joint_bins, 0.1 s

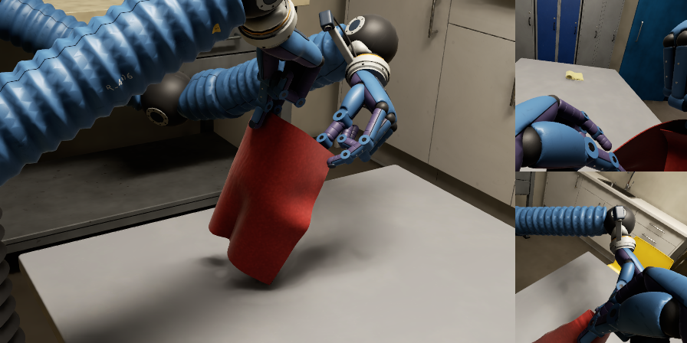R joints 84 37 -52 86 96 -83 -4, 812 -155 252, -24 17 -95, 57 82 0, 0, tips 16 30 144, 15 43 143, 7 37 68, -10 35 57. L joints 70 5 -29 65 82 -78 17, 887 -107 189, -50 -64 -58, -79 61 0, 16, tips 16 -18 144, 15 -63 142, 6 -35 80, -9 -32 71. Torso joints 234. Camera 1002 -994 560, -21 89 -41, 97 24 3

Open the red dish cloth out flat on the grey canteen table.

128 128 128 128 128 128 128 0 128 128 128 128 128 128 128 128 128 128 128 128 128 128 128 128 128 128 128 19 128 127 128 128 129 128 128 128 128 128 128 128 128
